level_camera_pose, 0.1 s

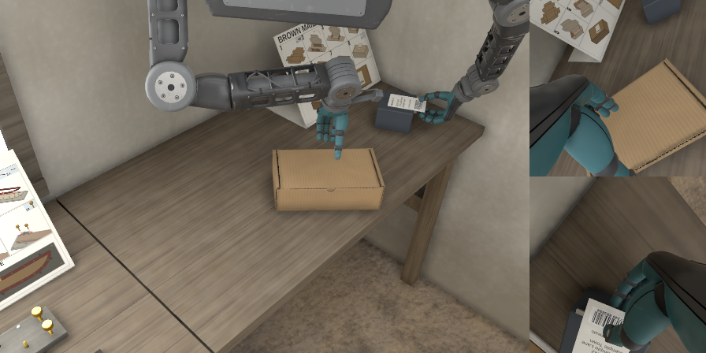R 508 888 1401, -76 33 57, 33 94 -11, 23, tips 15 27 124, 21 65 125, 4 65 125, -12 64 122. L 178 772 1033, 0 97 -24, 5 -24 -97, 93, tips 15 7 124, 21 -101 126, 4 -101 125, -12 -102 122. Base. Camera 966, 1 65 76, 100 -1 0
R627722600424533557533594489023t500500500i500500500m500500500r500500500 L544693508500597476505476403093t500500500i500500500m500500500r500500500 B500500500

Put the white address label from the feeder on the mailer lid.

R627722600424533557533594489018t500502500i500496500m500496500r500495500 Lt500501500m500501501
